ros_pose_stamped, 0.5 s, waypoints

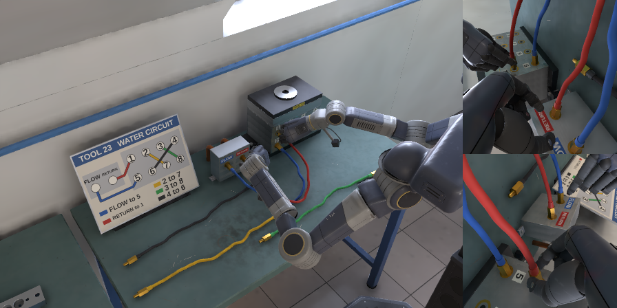R 651 74 118, 74 -9 -66, 1 99 -12, 3, tips 16 36 124, 16 61 125, 7 46 62, -10 43 55, -22 42 51. L 615 276 122, 81 7 -58, 0 99 12, 19, tips 15 -23 124, 15 -70 125, 6 -44 74, -10 -40 66, -22 -39 60. Base. Camera -323 1006 1220, 61 -43 -67, -58 -82 0
right_pose: {position: {x: 0.6508, y: 0.0738, z: 0.1182}, orientation: {x: -0.018, y: 0.912, z: -0.057, w: 0.406}}
right_gripper: {position: 0.0029}
right_thumb: {thumb_x: 0.0164, thumb_y: 0.0355, thumb_z: 0.1242}
right_index: {index_x: 0.0159, index_y: 0.0613, index_z: 0.1253}
right_middle: {middle_x: 0.0067, middle_y: 0.0456, middle_z: 0.0620}
right_ring: {ring_x: -0.0100, ring_y: 0.0433, ring_z: 0.0554}
right_little: {little_x: -0.0223, little_y: 0.0416, little_z: 0.0508}
left_pose: {position: {x: 0.6152, y: 0.2757, z: 0.1215}, orientation: {x: 0.030, y: 0.887, z: 0.052, w: 0.457}}
left_gripper: {position: 0.0190}
left_thumb: {thumb_x: 0.0148, thumb_y: -0.0230, thumb_z: 0.1239}
left_index: {index_x: 0.0153, index_y: -0.0703, index_z: 0.1254}
left_middle: {middle_x: 0.0060, middle_y: -0.0435, middle_z: 0.0741}
left_ring: {ring_x: -0.0101, ring_y: -0.0403, ring_z: 0.0660}
left_little: {little_x: -0.0215, little_y: -0.0391, little_z: 0.0597}
base: {forward: 0.0000, left: 0.0000, turn_left: 0.000}

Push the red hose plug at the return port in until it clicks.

right_pose: {position: {x: 0.6651, y: 0.0688, z: 0.1200}, orientation: {x: -0.014, y: 0.912, z: -0.058, w: 0.405}}
right_gripper: {position: 0.0000}
right_thumb: {thumb_x: 0.0208, thumb_y: 0.0718, thumb_z: 0.1051}
right_index: {index_x: 0.0228, index_y: 0.0259, index_z: 0.1071}
right_middle: {middle_x: 0.0067, middle_y: 0.0457, middle_z: 0.0620}
right_ring: {ring_x: -0.0102, ring_y: 0.0436, ring_z: 0.0561}
right_little: {little_x: -0.0220, little_y: 0.0415, little_z: 0.0510}
left_pose: {position: {x: 0.6154, y: 0.2757, z: 0.1213}, orientation: {x: 0.030, y: 0.888, z: 0.052, w: 0.457}}
left_thumb: {thumb_x: 0.0149, thumb_y: -0.0230, thumb_z: 0.1239}
left_index: {index_x: 0.0149, index_y: -0.0706, index_z: 0.1253}
left_middle: {middle_x: 0.0060, middle_y: -0.0433, middle_z: 0.0740}
left_ring: {ring_x: -0.0102, ring_y: -0.0403, ring_z: 0.0658}
left_little: {little_x: -0.0213, little_y: -0.0391, little_z: 0.0597}
